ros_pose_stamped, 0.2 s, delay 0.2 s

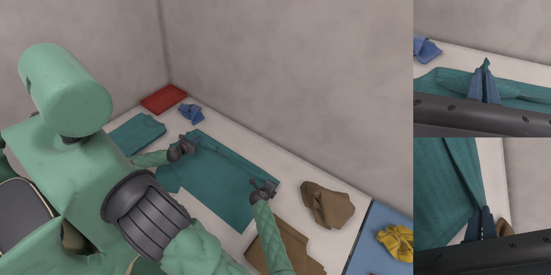R 732 -313 39, 88 0 -47, 47 0 88, 4. L 675 195 101, 99 0 -14, 0 -100 0, 4. Base. Camera -3 -470 1124, 51 45 -73, 66 -75 0
right_pose: {position: {x: 0.7317, y: -0.3130, z: 0.0388}, orientation: {x: 0.606, y: 0.606, z: 0.364, w: 0.365}}
right_gripper: {position: 0.0038}
left_pose: {position: {x: 0.6749, y: 0.1949, z: 0.1013}, orientation: {x: -0.754, y: 0.002, z: -0.657, w: 0.001}}
left_gripper: {position: 0.0042}
base: {forward: 0.0000, left: 0.0000, turn_left: 0.000}

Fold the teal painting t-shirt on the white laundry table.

right_pose: {position: {x: 0.7300, y: -0.3135, z: 0.0358}, orientation: {x: 0.606, y: 0.605, z: 0.364, w: 0.366}}
right_gripper: {position: 0.0015}
left_pose: {position: {x: 0.6603, y: 0.1955, z: 0.0990}, orientation: {x: -0.754, y: 0.002, z: -0.657, w: 0.001}}
left_gripper: {position: 0.0054}
base: {forward: 0.0002, left: -0.0002, turn_left: 0.000}
